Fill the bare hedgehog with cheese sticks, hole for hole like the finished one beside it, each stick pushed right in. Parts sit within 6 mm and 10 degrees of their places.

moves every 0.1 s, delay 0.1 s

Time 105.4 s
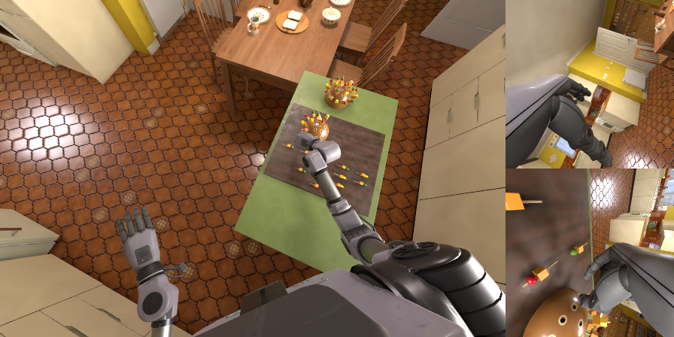C572 R568690350538568563408524530015t515526624i522567625m505543574r489540566l473538559e590649237 L414646249437561549499562422096t515512623i526395624m505394625r484394622l460398603e450625127

R500501493495514511500
R500501492495514511500
R500501491495514511500
R501501492495515511500
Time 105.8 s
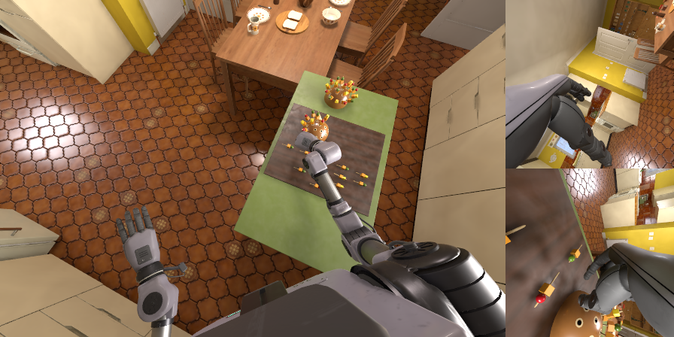C572 R568691347537579549413511547015t515525624i522567625m505543574r489540566l473538559e590649235 L414646249437560549499562422096t515512623i526395624m505394625r484394622l460398603e450625127

R501501492495514511500
R500501492495514512500
R501501492495515512500
R501502492496515511500
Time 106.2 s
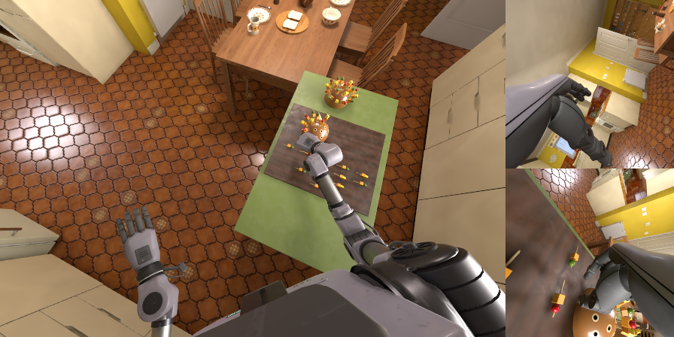C572 R568692343531588535424501565015t515525624i522567625m505543574r489540566l473538559e592649233 L414646249437561549499562422096t515512623i526395624m505394625r484394622l460398603e450625127

R501502492496515511500
R500502492496515511500
R501501492496514511500
R501502491496514511500
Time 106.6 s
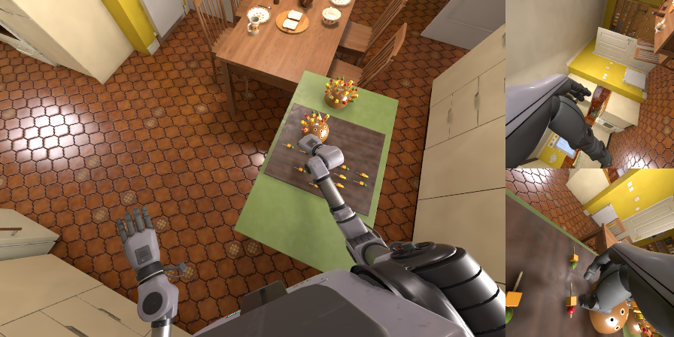C572 R568693339522595523441494581015t515525624i522567625m505543574r489540566l473538559e593649231 L414646250437561549499562422096t515512623i526395624m505394625r484394622l460398603e450625127

R502502491496515511500
R501501492497515511500
R501501492497515511500
R502502491497515511500
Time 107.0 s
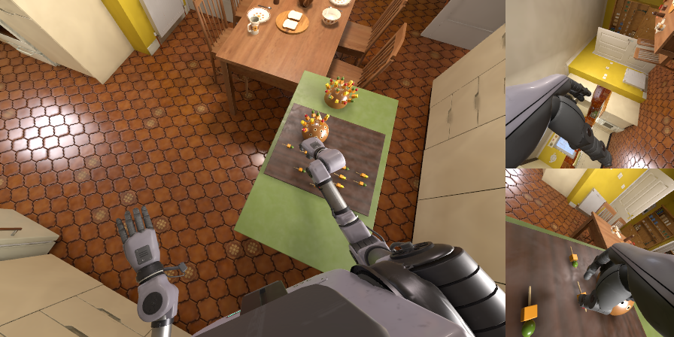C572 R568694335510598514462491592015t515525624i522567625m505543574r489540566l473538559e595648227 L414646250437561549499562422096t515512623i526395624m505394625r484394622l460398603e450625127

R502502491497515511500
R501502491497515511500
R501502491497515511500
R501503491497515511500
